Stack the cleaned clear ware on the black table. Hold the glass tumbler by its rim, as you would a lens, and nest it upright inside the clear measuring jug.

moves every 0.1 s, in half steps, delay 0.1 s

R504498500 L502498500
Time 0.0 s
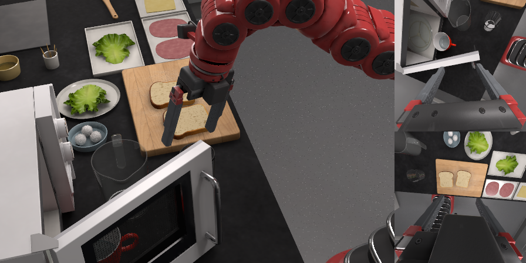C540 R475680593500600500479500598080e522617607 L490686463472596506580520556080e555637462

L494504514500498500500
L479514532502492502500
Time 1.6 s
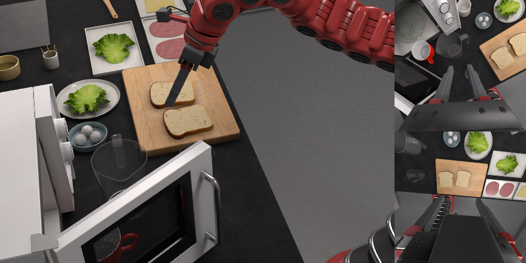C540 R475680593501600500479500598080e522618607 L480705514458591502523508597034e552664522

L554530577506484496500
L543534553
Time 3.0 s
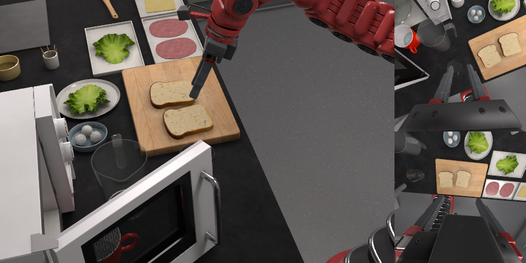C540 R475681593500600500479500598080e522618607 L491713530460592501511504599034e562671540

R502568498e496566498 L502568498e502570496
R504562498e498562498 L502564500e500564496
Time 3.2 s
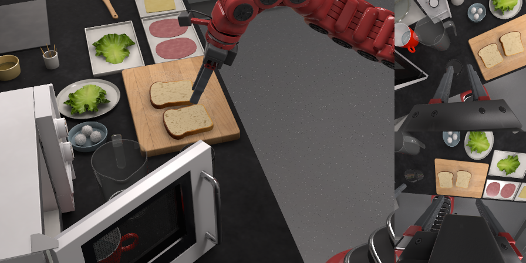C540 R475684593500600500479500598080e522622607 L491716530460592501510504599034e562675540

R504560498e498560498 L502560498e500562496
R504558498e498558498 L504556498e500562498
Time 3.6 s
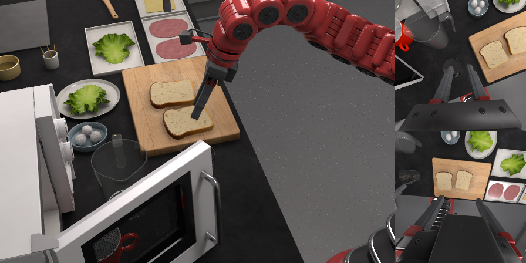C540 R475696593500600500479500598080e522632607 L491728530460592501511503599034e562685540

R504548498e496552498 L502550500e498554496
R504546498e498546498 L502548500e500550496
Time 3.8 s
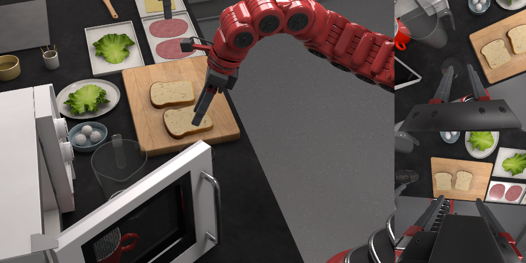C540 R475700593500600500479500598080e522637607 L491733530460592501510504599034e562689540

R504546498e496548498 L502546500e496550496
R504540498e498544498 L504540498e498548498
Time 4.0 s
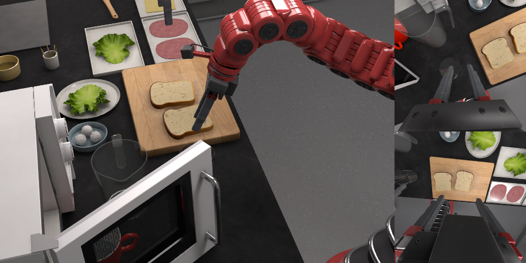C540 R475704593500600500479500598080e522641607 L491737530460592501511504599034e562693540

R502528498e496534496 L504526498e496536500
Re494520496 Le496520498
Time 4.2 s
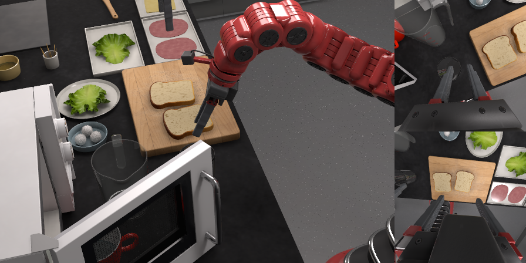C540 R475707593500600500479500598080e522645607 L491740530460592501511503599034e562697540

hold
L502500498
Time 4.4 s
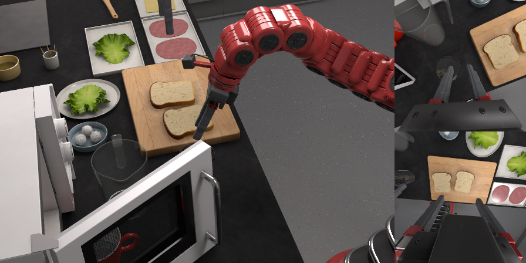C540 R475710593501600500479500598080e522647607 L491742530460592501510503599034e562700540

R504498498
hold
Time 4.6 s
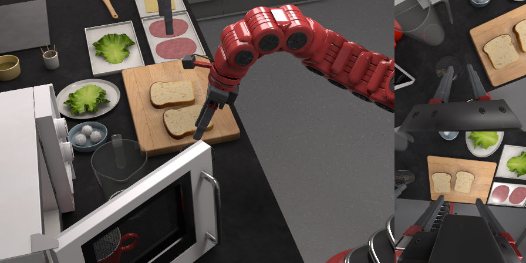C540 R475710593501600500479500598080e522647607 L491742530460592501511503599034e562700540

hold
L500522498500502502500
L498544496
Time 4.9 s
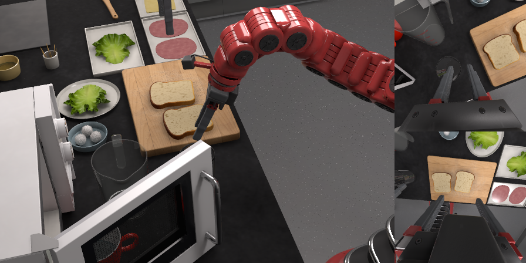C540 R475710593501600500479500598080e522648607 L491742530460592501511504599034e562700540

L498558496
L500554496
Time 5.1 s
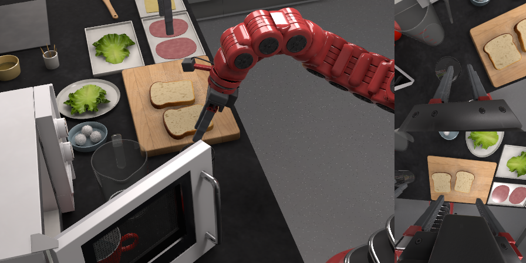C540 R475710593501600500479500598080e522648607 L491745530460592501511504599034e562701539

L502542496
L504530498
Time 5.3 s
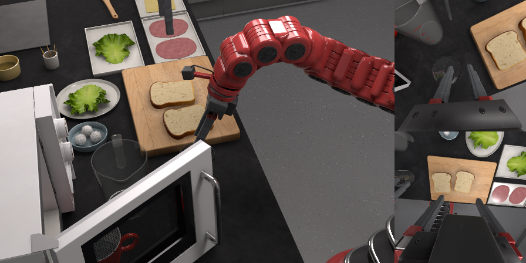C540 R475710593500600500479500598080e522648607 L490750529460592501511504599034e563705539

hold
hold
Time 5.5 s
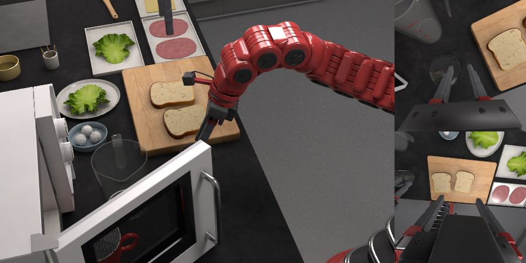C540 R475710593501600500479500598080e522648607 L490753529460592501511504599034e564706538

hold
L502498498500500500466
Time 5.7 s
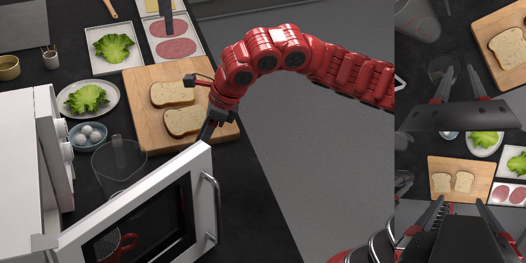C540 R475710593501600500479500598080e522648607 L490754529460592501511504599034e564707538

hold
hold
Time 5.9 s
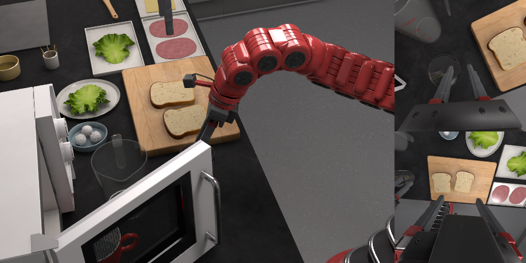C540 R475710593501600500479500598080e522648607 L490754529460592501511504599034e564707538

hold
hold
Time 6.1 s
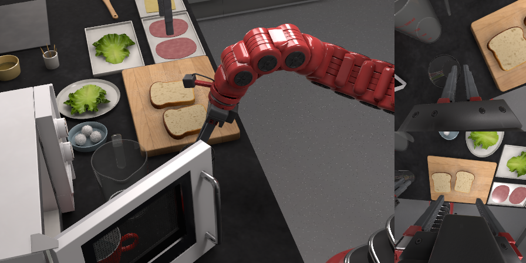C540 R475710593501600500479500598080e522648607 L490754529460592501511504599015e564707538

hold
hold
hold
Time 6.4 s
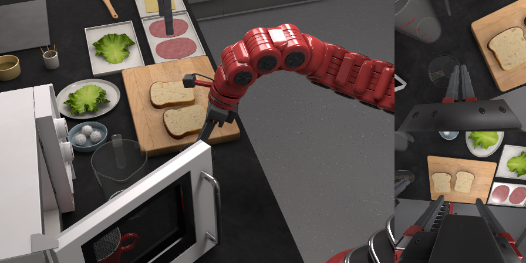C540 R475710593501600500479500598080e522648607 L490754529460592501512504599005e564707538

hold
hold
L504496498
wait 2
L504482498
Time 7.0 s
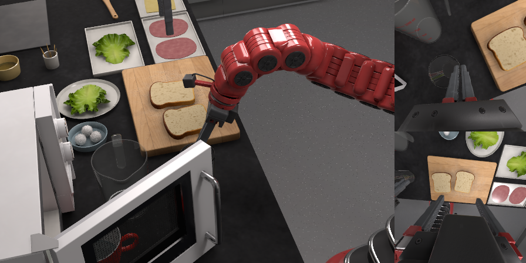C540 R475710593501600500479500598080e522648607 L490754529460592501512504599005e564707538

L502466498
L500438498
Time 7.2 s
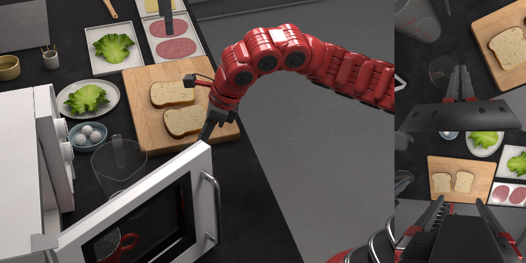C540 R475710593501600500479500598080e522648607 L490754529460592501512504599005e564707538

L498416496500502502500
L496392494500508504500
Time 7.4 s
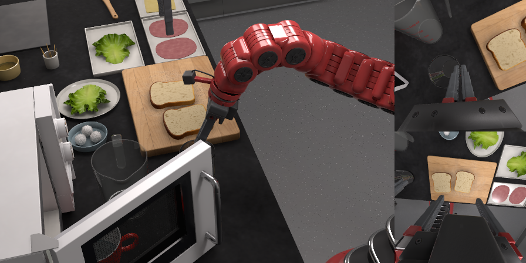C540 R475710593501600500479500598080e522648607 L490751529460592501511503599005e563705539

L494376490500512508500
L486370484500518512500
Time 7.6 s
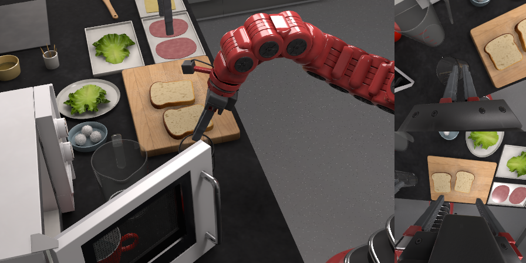C540 R475710593501600500479500598080e522648607 L490742529459591502512503599011e562700539

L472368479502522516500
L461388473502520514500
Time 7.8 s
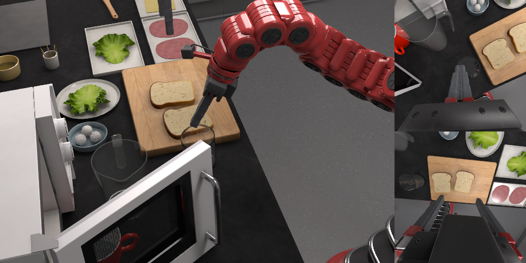C540 R475710593501600500479500598080e522648607 L489732528456590504516504599000e560695538

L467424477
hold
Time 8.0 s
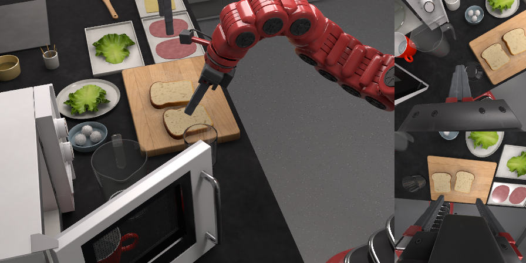C540 R475710593500600500479500598080e522648607 L486722526453588507522504597000e557689535

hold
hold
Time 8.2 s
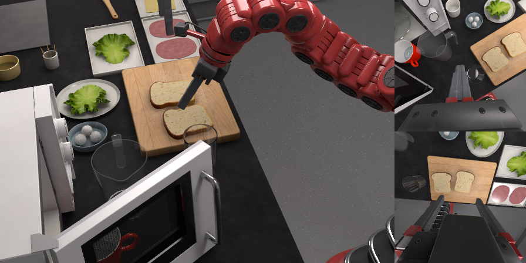C540 R475710593501600500479500598080e522648607 L484719525452587508524504597000e555686532

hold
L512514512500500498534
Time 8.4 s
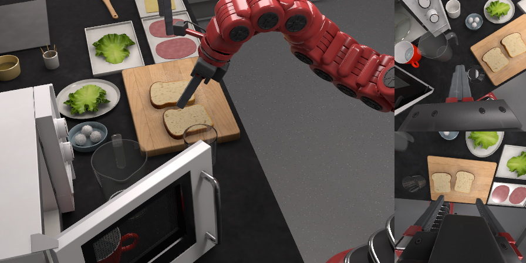C540 R475710593501600500479500598080e522648607 L483718525451587508525504597000e555686532

L519532528500500496500
L529554549498500492500
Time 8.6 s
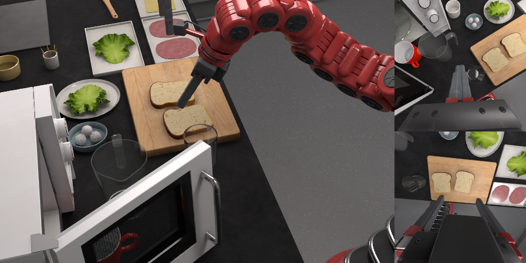C540 R475710593501600500479500598080e522648607 L483718525452587508525504597000e555686532

L535568561498500490500
L538578569496500486500
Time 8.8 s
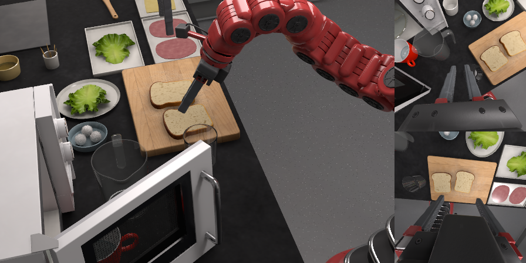C540 R475710593501600500479500598080e522648607 L485722528453588508525504597028e557688535

L540582569498500486500
L537586565498500490500
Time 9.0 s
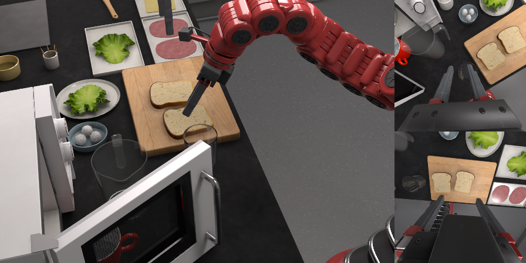C540 R475710593501600500479500598080e522648607 L488728534456589508525504597034e559691539

L533586557
Re496496498 L525582545500500498500e529560525
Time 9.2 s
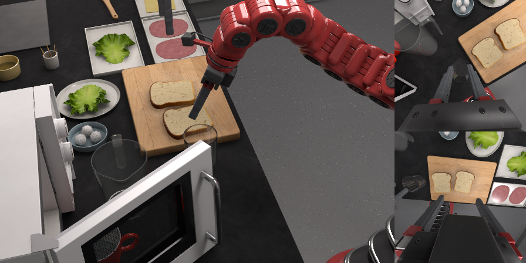C540 R475710593501600500479500598080e522648607 L491735539460591507525504597034e562695542

L517574528
L510562514
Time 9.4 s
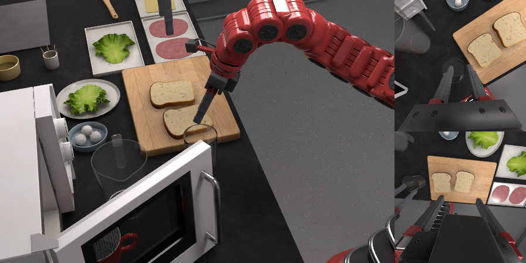C540 R475710593501600500479500598080e522648607 L493742544460592507525504597034e565699545

L506552506
L504540502
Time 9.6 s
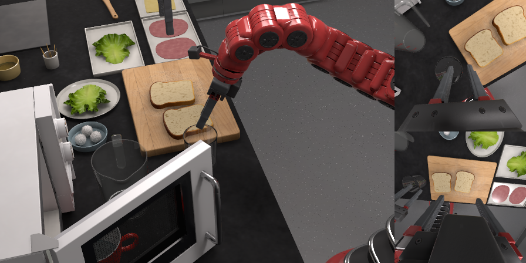C540 R475710593501600500479500598080e522647607 L493747545461592507525504597034e566703545

L504528498
L504514498
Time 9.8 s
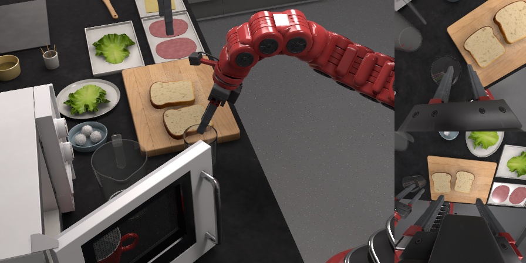C540 R475710593501600500479500598080e522647607 L493752546461592507525503597034e567706545

hold
hold
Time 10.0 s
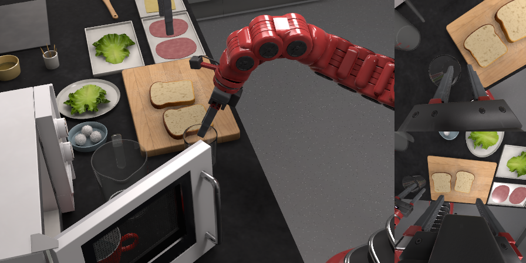C540 R475710593501600500479500598080e522647607 L494753545461592507525503597034e567707545

L502498500500500500466
hold
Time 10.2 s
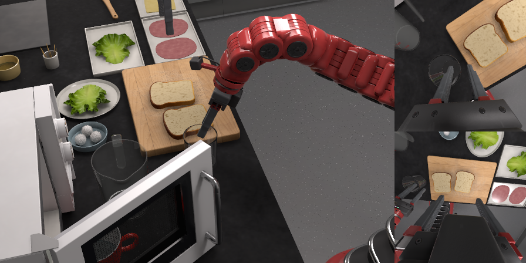C540 R475710593501600500479500598080e522647607 L494754545461592507525503597034e567707545

hold
hold
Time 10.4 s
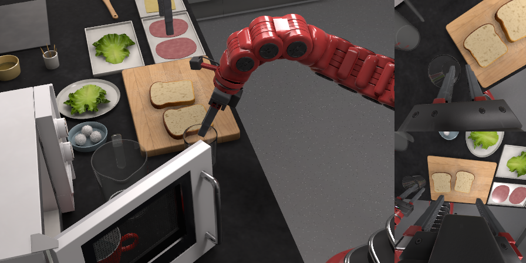C540 R475710593501600500479500598080e522647607 L494754546461592507525503597018e567707545

hold
hold
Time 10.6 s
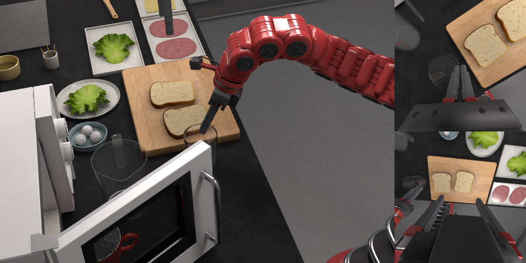C540 R475710593501600500479500598080e522647607 L494754546461592507525504597005e567707545

hold
hold
L502484498
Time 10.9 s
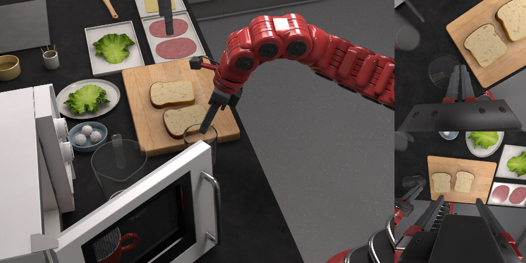C540 R475710593501600500479500598080e522647607 L494754546461592506525504597004e567707545

L502466498
L498436494
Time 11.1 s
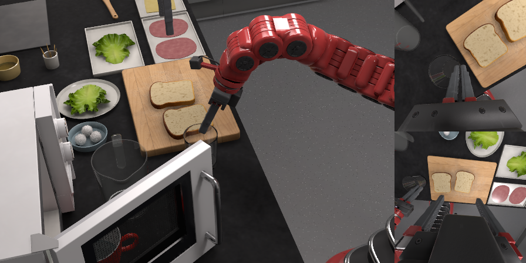C540 R475710593501600500479500598080e522647607 L494753546461592507525503597004e567707545

L492412490500502502500
L484386482500502506500
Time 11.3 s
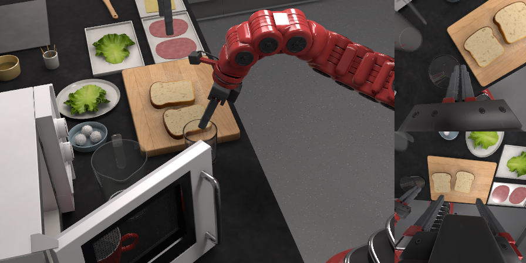C540 R475710593501600500479500598080e522647607 L493749545461592507525503597004e566705545

L475372471502502510500
L461366459502502514500
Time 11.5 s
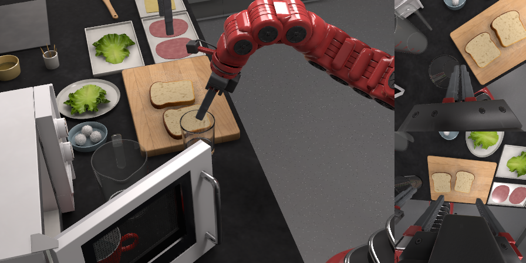C540 R475710593501600500479500598080e522647607 L492740544460591508526503597004e564700545

L447372447502502518500
L431386436502504516500
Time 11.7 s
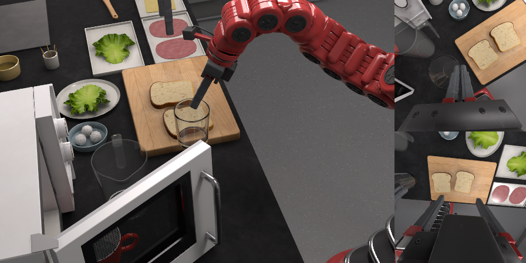C540 R475710593501600500479500598080e522647607 L490732542458590508526503597004e561695543

L418402428
L404422424500502504500
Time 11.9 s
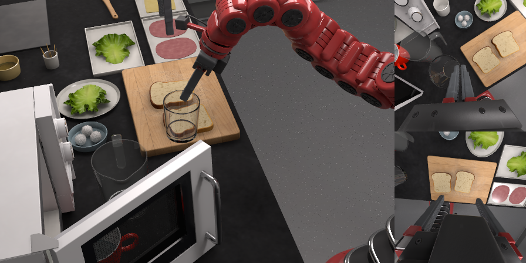C540 R475710593500600500479500598080e522647607 L483721537453588509527504596004e556690539

L400444422500502496500
L410468428500502492500e403436358
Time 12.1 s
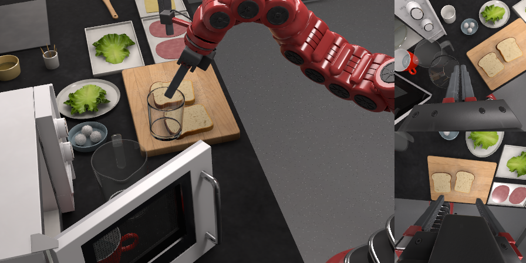C540 R475710593500600500479500598080e522647607 L477716533453588509527505596004e549684529

L423482434502500490500e414446392
L435490447502500492500e428454428
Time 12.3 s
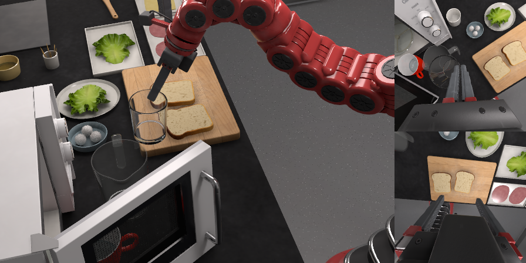C540 R475710593500600500479500598080e522647607 L467713526456589508528505596004e541678517

L437486453502498494500e441440447
R504496500e496494496 L435492453500498496500e449430455
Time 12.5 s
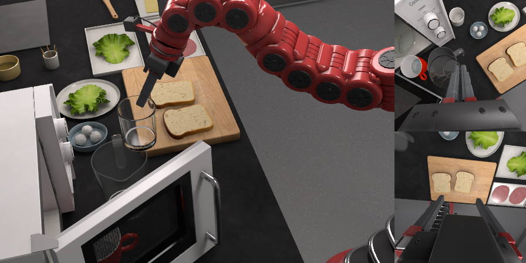C540 R475710593500600500479500598080e522648607 L462713521459591508529504596004e534675510

Re496502498 L437494453500498498500e459420465
Re494504496 L445498457e467420477
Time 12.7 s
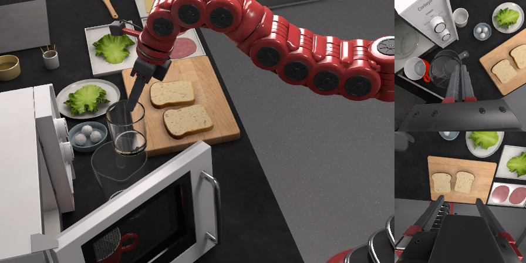C540 R475710593500600500479500598080e522647607 L458713519460591508528504596004e530669506

R504498498 L461498465e476424489
L478494480e486444498
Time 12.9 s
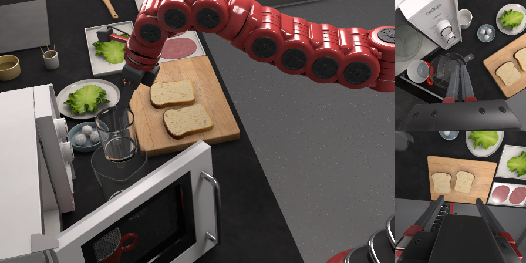C540 R475710593500600500479500598080e522648607 L451714514461592508528503596004e527663504

R504498498 L494494490500500502500e494470500
Le496488504
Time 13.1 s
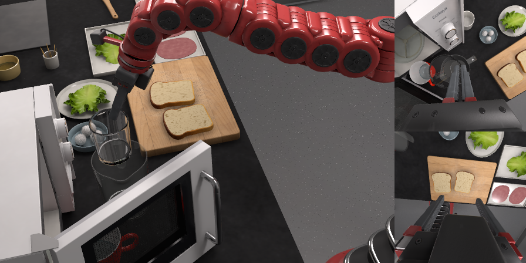C540 R475710593500600500479500598080e522648607 L450713513461592508528503596004e526658503

hold
hold
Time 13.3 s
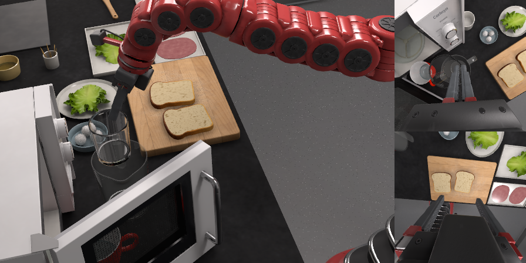C540 R475710593500600500479500598080e522648607 L449713512461592509528503596004e526658503

hold
L502518500
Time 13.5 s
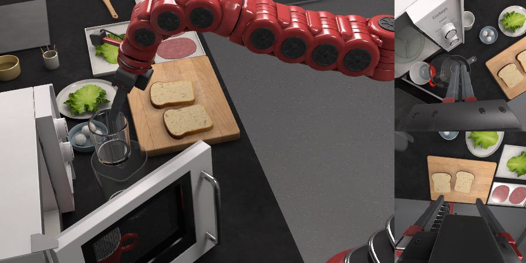C540 R475710593501600500479500598080e522648607 L449714513461592509528503596004e526658503

Re494498496 L502546500e496544512
L502586500
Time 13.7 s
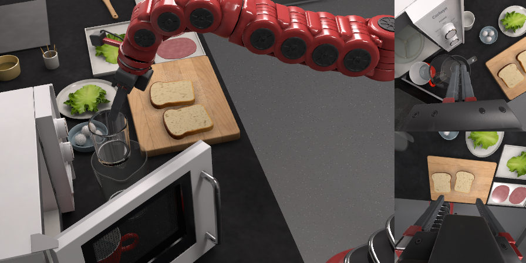C540 R475710593501600500479500598080e522648607 L449715513461592509528503596004e526659503

L504616500
L504636498
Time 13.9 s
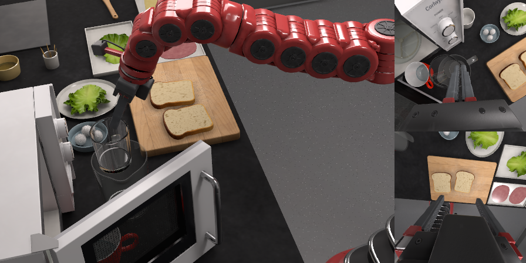C540 R475710593501600500479500598080e522648607 L449720513461592509528503596004e525664504

L506640498
L506622498
